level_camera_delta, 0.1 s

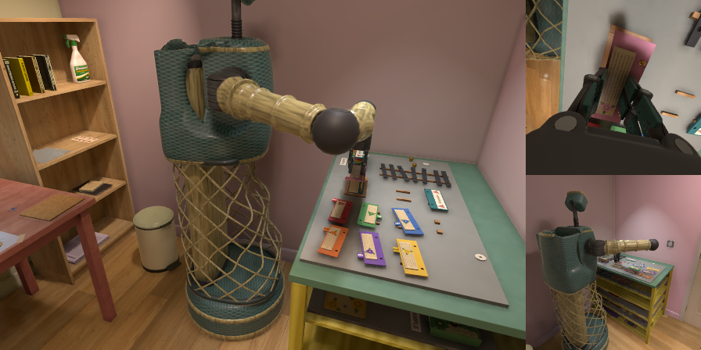R 381 537 1198, 0 100 1, 95 0 -32, 31. Base. Camera 632, 0 43 90, 100 0 0

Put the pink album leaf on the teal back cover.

R501506500500500500491 B500500500
